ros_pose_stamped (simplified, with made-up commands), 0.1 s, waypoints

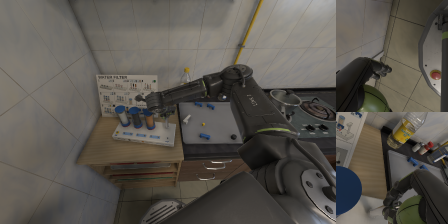R 499 -205 967, -1 -1 -100, 60 -80 0, 7, tips 17 37 123, 23 51 123, 7 67 127, -10 42 57, -22 42 51. L 28 257 493, -76 -24 -61, -39 -59 71, 96, tips 15 12 123, 21 -106 124, 4 -106 125, -13 -107 122, -28 -104 102. Base. Head -25 45. Camera 97 -34 1449, 64 -30 -71, -42 -91 0
right_pose: {position: {x: 0.4985, y: -0.2053, z: 0.9671}, orientation: {x: 0.948, y: 0.318, z: -0.006, w: 0.003}}
right_gripper: {position: 0.0068}
right_thumb: {thumb_x: 0.0165, thumb_y: 0.0373, thumb_z: 0.1235}
right_index: {index_x: 0.0230, index_y: 0.0515, index_z: 0.1233}
right_middle: {middle_x: 0.0074, middle_y: 0.0666, middle_z: 0.1268}
right_ring: {ring_x: -0.0101, ring_y: 0.0416, ring_z: 0.0570}
right_little: {little_x: -0.0218, little_y: 0.0417, little_z: 0.0508}
left_pose: {position: {x: 0.0278, y: 0.2567, z: 0.4925}, orientation: {x: 0.824, y: -0.352, z: -0.337, w: 0.289}}
left_gripper: {position: 0.0960}
left_thumb: {thumb_x: 0.0150, thumb_y: 0.0121, thumb_z: 0.1231}
left_index: {index_x: 0.0211, index_y: -0.1057, index_z: 0.1242}
left_middle: {middle_x: 0.0040, middle_y: -0.1062, middle_z: 0.1253}
left_ring: {ring_x: -0.0125, ring_y: -0.1069, ring_z: 0.1215}
left_little: {little_x: -0.0281, little_y: -0.1044, little_z: 0.1022}
base: {forward: 0.0000, left: 0.0000, turn_left: 0.000}
head: {pan: -0.436, tilt: 0.785}

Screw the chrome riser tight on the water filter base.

right_pose: {position: {x: 0.4959, y: -0.2062, z: 0.9671}, orientation: {x: 0.868, y: 0.497, z: -0.009, w: 0.001}}
right_gripper: {position: 0.0210}
right_thumb: {thumb_x: 0.0155, thumb_y: 0.0282, thumb_z: 0.1235}
right_index: {index_x: 0.0240, index_y: 0.0635, index_z: 0.1243}
right_middle: {middle_x: 0.0074, middle_y: 0.0706, middle_z: 0.1258}
right_ring: {ring_x: -0.0101, ring_y: 0.0416, ring_z: 0.0600}
right_little: {little_x: -0.0218, little_y: 0.0397, little_z: 0.0548}
left_pose: {position: {x: 0.0281, y: 0.2569, z: 0.4924}, orientation: {x: 0.824, y: -0.352, z: -0.337, w: 0.289}}
base: {forward: 0.0002, left: 0.0000, turn_left: 0.000}
head: {pan: -0.434, tilt: 0.785}
